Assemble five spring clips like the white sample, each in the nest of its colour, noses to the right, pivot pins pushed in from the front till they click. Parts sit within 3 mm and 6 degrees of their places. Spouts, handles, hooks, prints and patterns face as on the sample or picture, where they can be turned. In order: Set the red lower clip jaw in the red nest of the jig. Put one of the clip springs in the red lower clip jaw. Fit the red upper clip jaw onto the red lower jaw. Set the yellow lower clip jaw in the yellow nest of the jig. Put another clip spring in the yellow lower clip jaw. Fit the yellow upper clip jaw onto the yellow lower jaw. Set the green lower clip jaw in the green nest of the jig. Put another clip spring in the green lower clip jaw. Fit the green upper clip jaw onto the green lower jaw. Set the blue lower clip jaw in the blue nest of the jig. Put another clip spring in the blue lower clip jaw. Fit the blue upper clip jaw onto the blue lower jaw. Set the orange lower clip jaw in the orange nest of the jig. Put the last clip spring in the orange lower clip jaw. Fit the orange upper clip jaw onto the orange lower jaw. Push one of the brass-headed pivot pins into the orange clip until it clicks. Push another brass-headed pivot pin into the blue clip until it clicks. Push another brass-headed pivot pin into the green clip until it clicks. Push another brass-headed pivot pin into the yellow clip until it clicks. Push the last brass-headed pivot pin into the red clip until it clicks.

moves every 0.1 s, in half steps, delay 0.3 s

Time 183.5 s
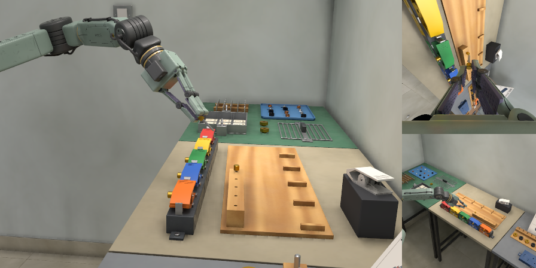C515 R496550492564565458561425477011e392512581

R462536551537520457500
R464540549537518457500
R468548549539514457500
R474554544539510457500
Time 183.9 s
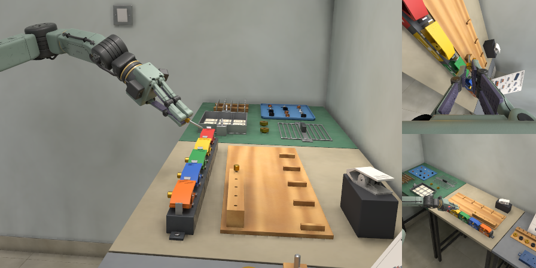C515 R488555502575554461533419451011e380516589

R482562535537506461500
R489564526531504464500
R498550512521502477500
R502534502511500488500
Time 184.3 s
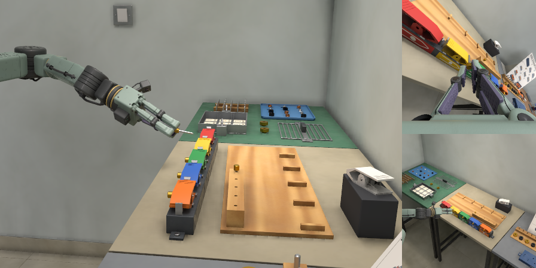C515 R481568513587536467499434425011e363540597

R508518499
R512508500
hold
hold
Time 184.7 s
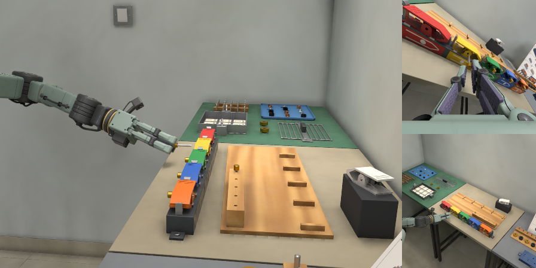C515 R481576514591528470491442419011e360553596

hold
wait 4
R504498499500500502500
R508498497501502504500
R510500497
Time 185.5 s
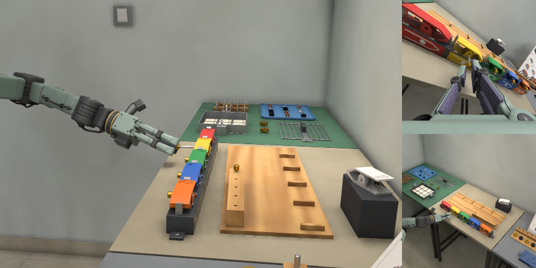C515 R482576515591529470491442419011e361554596

R510500499500500502500
R510500501
R510500501
R510500499
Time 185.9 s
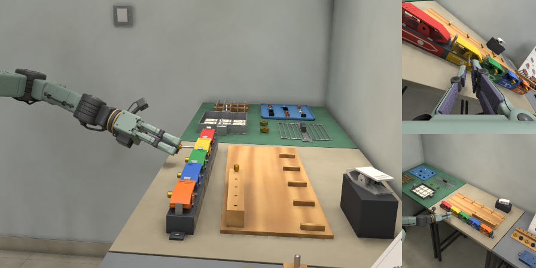C515 R484576514590530469492442419011e364551596

R512500498
R512500498
R510498499
R510498499
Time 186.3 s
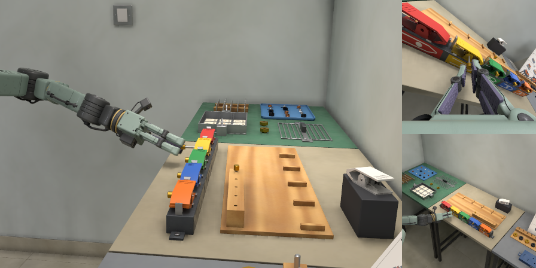C515 R486576514590531469492442419011e366550595

R512500498
R514500498
R514500498
R516502498
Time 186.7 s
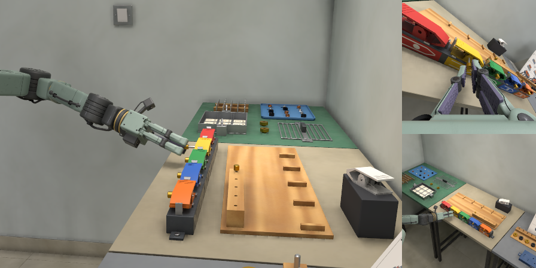C515 R488576514590531469492442419011e367550595

R518504498
R518504498
R518504498
R520506497
